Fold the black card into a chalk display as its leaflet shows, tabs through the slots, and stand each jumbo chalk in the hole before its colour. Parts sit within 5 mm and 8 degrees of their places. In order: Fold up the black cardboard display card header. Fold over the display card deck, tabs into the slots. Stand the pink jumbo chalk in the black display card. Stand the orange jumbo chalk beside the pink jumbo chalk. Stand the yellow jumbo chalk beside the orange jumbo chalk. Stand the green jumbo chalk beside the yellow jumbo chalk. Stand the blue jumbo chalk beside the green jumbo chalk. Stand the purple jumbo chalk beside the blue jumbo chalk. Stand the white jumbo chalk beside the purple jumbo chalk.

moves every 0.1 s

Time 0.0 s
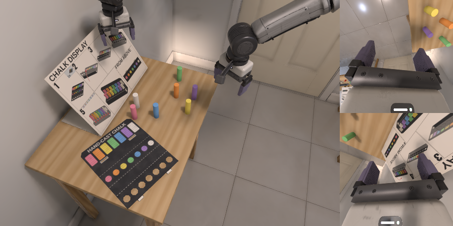C553 R451652451501600498406500466094e489598524 L551662405500600500432500573094e616568416

hold
B500502494
B500507479
B500513461
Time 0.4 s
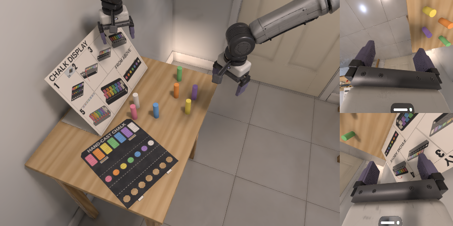C553 R451652455501600498405500469094e490598525 L548662405500600500435500576094e615568414

B500518447
B499520442
B498518447
B498513460
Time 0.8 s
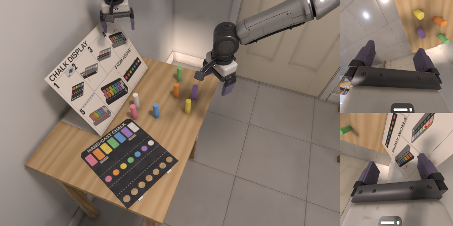C553 R450652470501600498401500484094e500598534 L538662406500600500447500585094e606568405

B499507479
hold
hold
hold
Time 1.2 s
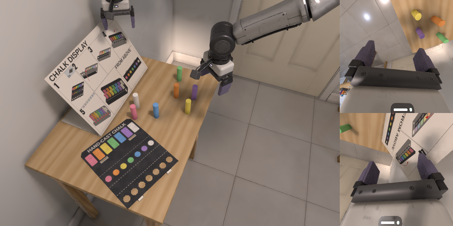C553 R450652472500600498401500486094e502598535 L537662406500600500449500586094e603568403

hold
hold
R501497490499492501466 L497497497499500501461
R503494480498484502500 L493495494499499502500
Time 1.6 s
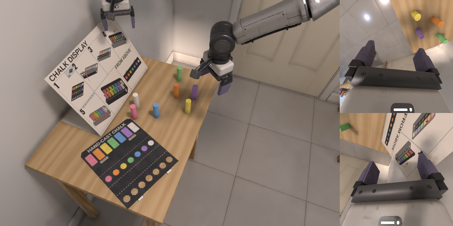C553 R450651470500600497402499479094e502598535 L536661406499600499449500586094e603568403

R503491473497480503500 L491493492498499502500
R503492474497481503500 L491493492498499502500
R503492475496481503500 L492493494498499502500
R504492474496481502500 L491493492498499502500
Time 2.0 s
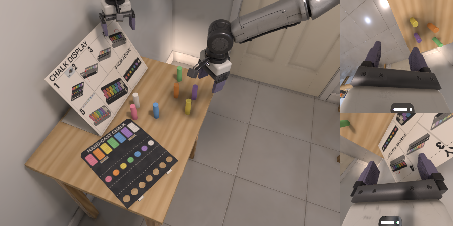C553 R452648459497600492412493453094e498597532 L533658402496600497447501585063e602566402

R505492475497480503500 L491493493498500502500
R504492475497480503500 L491493492498499502500
R504492476497481503500 L492493493499499502500
R503492476497481503500e487496491 L492494493499499502500
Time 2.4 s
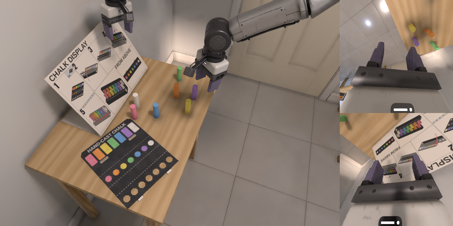C553 R453644449496599487429488431066e494596528 L529656399493600495447501585055e601565401

R504492477498481504500e486495492 L492494493498499502500
R504491477498480504500 L492494493498499502500
R505491477498480504500 L492493493498499502500
R505492478498481504500 L492493492498499502500
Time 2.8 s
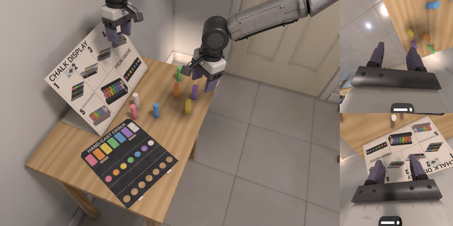C553 R455641439494598482452482414060e489594524 L526653396491599492445502584055e600564401

R505492479498481504500 L491493493498500502500
R505492479498481505500 L492493493498500502500
R505491479498481505500 L492493493498499502500
R506492480498481505500 L492493493499499502500
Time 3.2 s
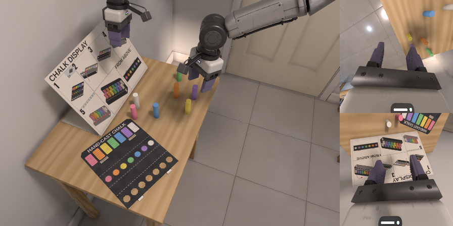C553 R457638432493597479475478406060e485592519 L523650394488599489445503583055e599563400

R505491481498481505500 L491493493499499502500
R505491481498481505500 L491493493498499502500
R505491481499481506500 L492493494498499502500
R506492482499481506500 L492493494498499502500
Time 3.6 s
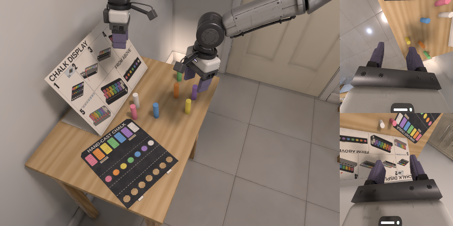C553 R460634423492596474507475404060e482590515 L519647391485598486443503582055e597562399

R505492482499481506500 L492493493498499502500
R505493483499481506500 L491493493498499503500
R505492483499481506500 L492493493
R505492484499482506500 L492493493498500502500
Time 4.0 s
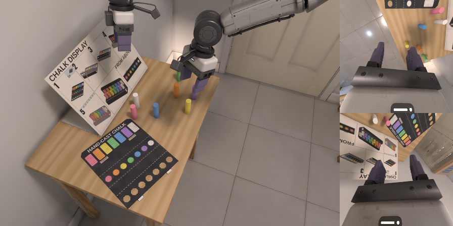C553 R462631416491595470535475410060e479587511 L516644388483597484442503582055e596561399

R504492484500482507500 L492493494498499502500
R505493485500482507500 L492494494498499502500
R505493485500481507500 L492493493498499502500
R504493486500481507500 L491493493498499502500
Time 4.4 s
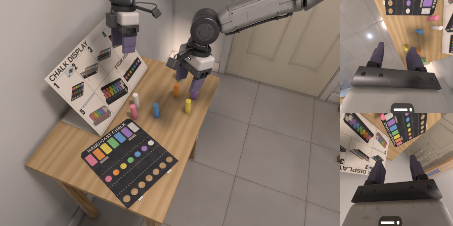C553 R464628409490594467560480423060e476584506 L512641385480596481441504581055e594560399

R504493486500482508500e490491491 L491493493498499503500
R504493487500482508500 L492493494
R504493487500482508500 L492493494498499502500
R504493487500482507500 L491493494498499502500
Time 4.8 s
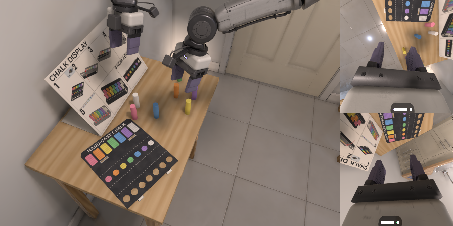C553 R466625404488593464580488441060e473581502 L509639382477595478440504580055e593559398

R504494488500482508500 L492493494498499502500
R503494488501482508500 L492492493498499502500
R503494488501482508500 L492493493498499502500
R502494488501482508500 L492493494498500502500
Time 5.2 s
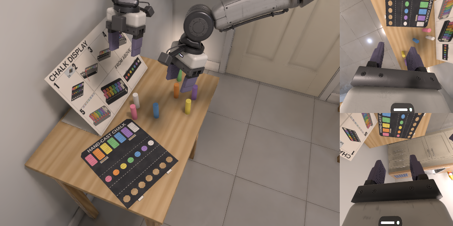C553 R467622399487592462593499464060e471577498 L505636379475593475439505579055e591558398

R502495490501482509500 L492493494498500502500
R502495490501482509500 L492492494498499503500
R501494490501482509500 L491493494
R501495490501483509500 L492493494499499502500
